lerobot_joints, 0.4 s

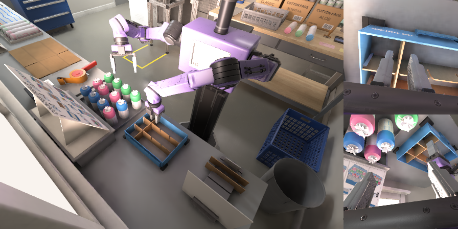R joints 148 117 56 137 -48 -109 19, 375 -334 277, 37 37 -85, -71 70 0, 94. L joints 110 -15 52 84 -43 -61 94, 399 -119 68, 0 0 -100, 6 100 0, 28. Torso joints 775. Base. Camera 829 268 808, -53 -35 -77, -59 81 5
{"right_j1.pos": 147.7, "right_j2.pos": 117.4, "right_j3.pos": 55.7, "right_j4.pos": 136.8, "right_j5.pos": -47.5, "right_j6.pos": -109.1, "right_j7.pos": 18.9, "right_grip.pos": 100, "left_j1.pos": 110.5, "left_j2.pos": -15.0, "left_j3.pos": 51.9, "left_j4.pos": 84.1, "left_j5.pos": -43.0, "left_j6.pos": -61.1, "left_j7.pos": 94.1, "left_grip.pos": 30, "t1.pos": 775.2, "forward.pos": 0.0, "left.pos": 0.0, "turn_left.pos": 0.0}

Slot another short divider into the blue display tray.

{"right_j1.pos": 147.7, "right_j2.pos": 117.3, "right_j3.pos": 55.6, "right_j4.pos": 136.9, "right_j5.pos": -47.7, "right_j6.pos": -109.0, "right_j7.pos": 18.9, "right_grip.pos": 100, "left_j1.pos": 115.3, "left_j2.pos": -0.5, "left_j3.pos": 53.4, "left_j4.pos": 98.2, "left_j5.pos": -47.8, "left_j6.pos": -62.1, "left_j7.pos": 83.2, "left_grip.pos": 32, "t1.pos": 775.9, "forward.pos": 0.0, "left.pos": 0.0, "turn_left.pos": 0.0}
